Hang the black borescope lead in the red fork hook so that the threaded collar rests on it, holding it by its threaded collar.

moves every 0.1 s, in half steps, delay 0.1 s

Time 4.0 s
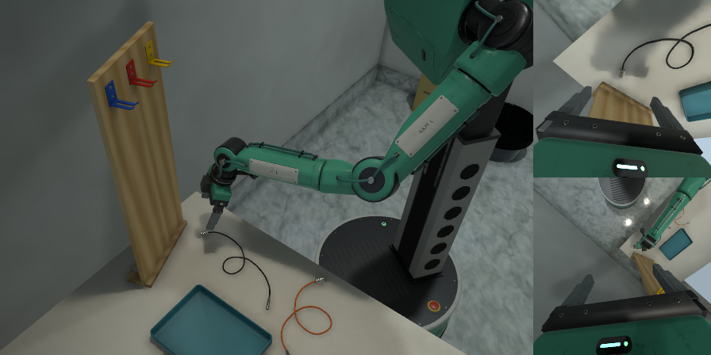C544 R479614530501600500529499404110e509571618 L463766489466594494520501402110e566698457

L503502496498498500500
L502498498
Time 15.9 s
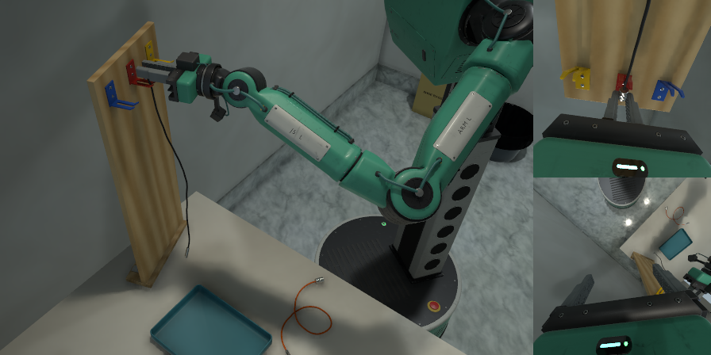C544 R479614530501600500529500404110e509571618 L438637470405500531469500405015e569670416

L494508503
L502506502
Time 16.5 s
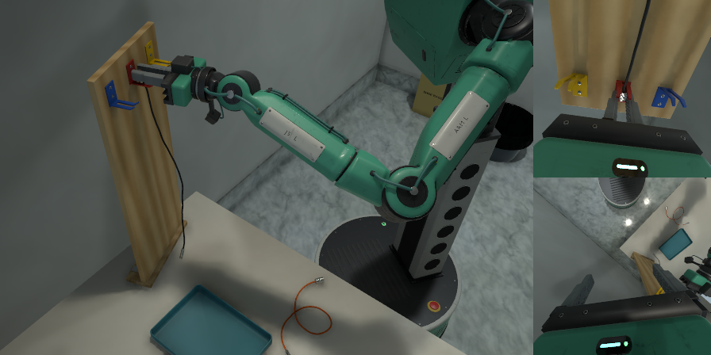C544 R479614530501600500529499404110e509571618 L438639470405500530470500405015e569671417

hold
hold
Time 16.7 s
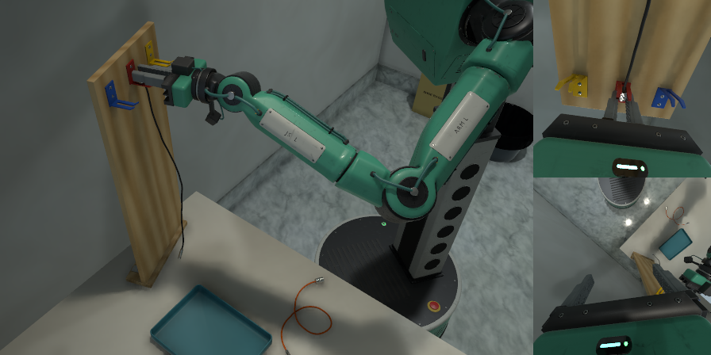C544 R480614530501600500529499404110e509571618 L438639470405500530470500405015e569671417

hold
hold
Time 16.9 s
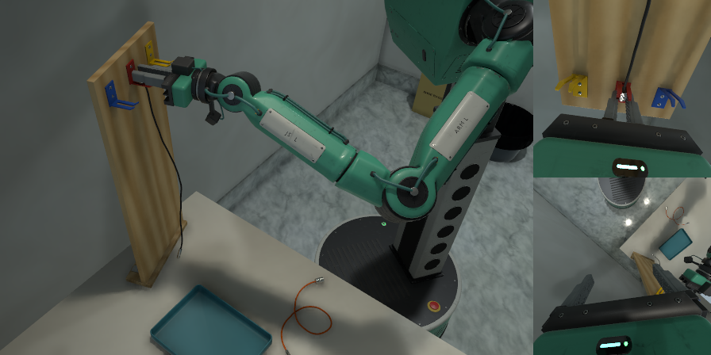C544 R479614530501600500529499404110e509571618 L438639470405500530470500405015e569671417

hold
hold
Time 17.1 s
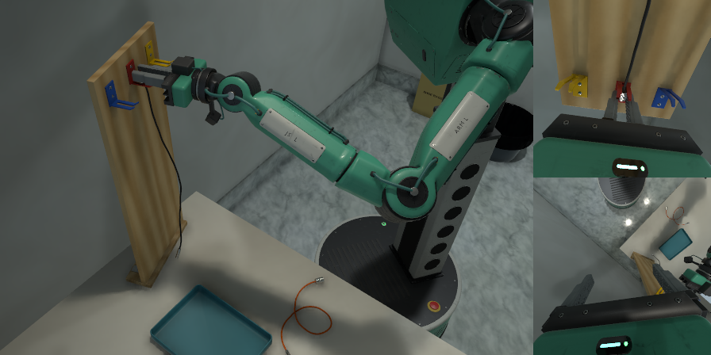C544 R479614530501600500529499404110e509571618 L438639470405500530470500405015e569671417

hold
hold
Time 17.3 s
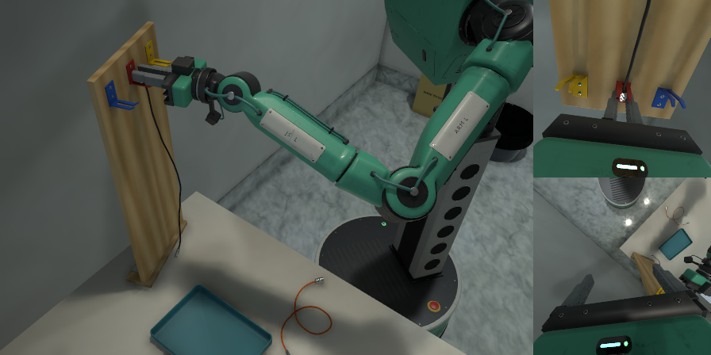C544 R479614530501600500529499404110e509571618 L438639470405500530470500405015e569671417

hold
hold
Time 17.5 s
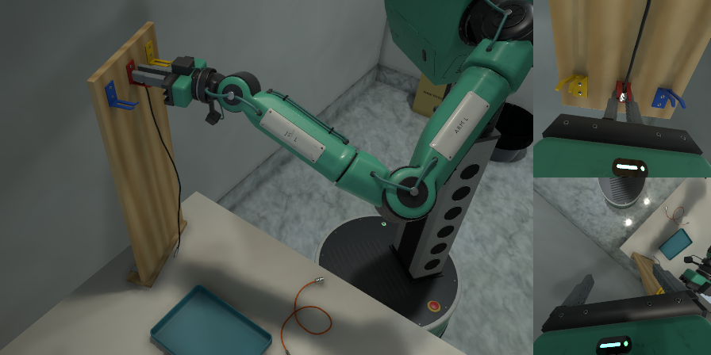C544 R479614530501600500529499404110e509571618 L438639471405500530470500405015e569671417

hold
hold
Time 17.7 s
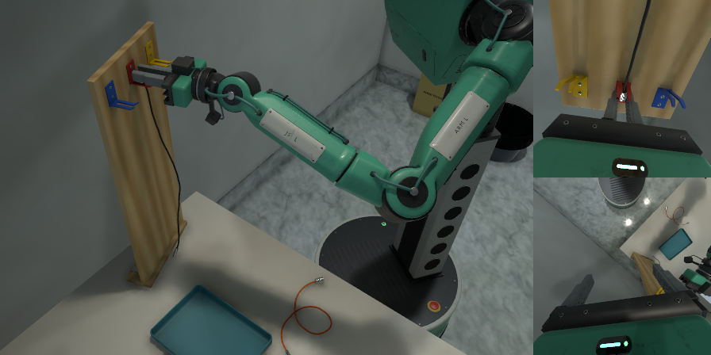C544 R479614530501600500529499404110e509571618 L438639471405500530470500405015e569671417

L502502502500500500500
L502502502500500500530
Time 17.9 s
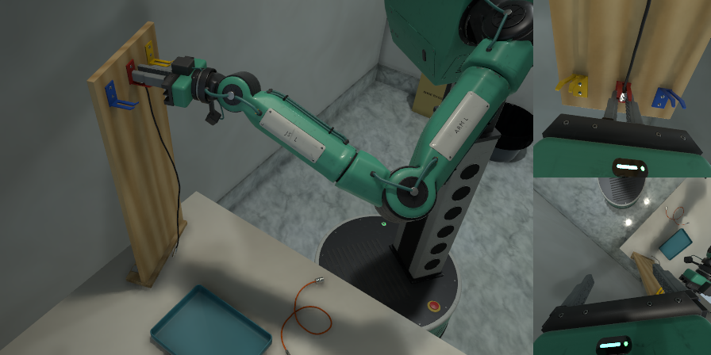C544 R479614530501600500529499404110e509571618 L438639471405500530470500405015e569671417

hold
hold
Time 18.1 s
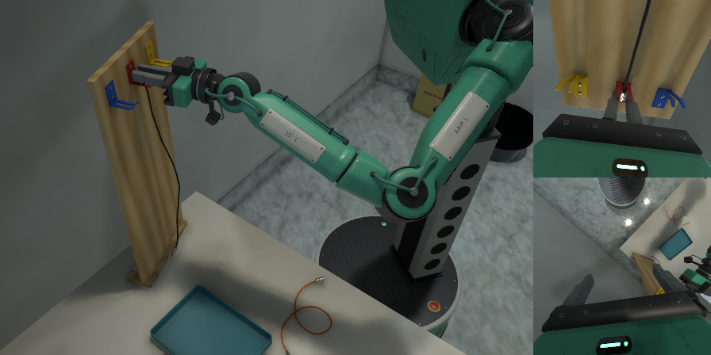C544 R479614530501600500529499404110e509571618 L438640471405500530470500405029e569672417

hold
L506496501
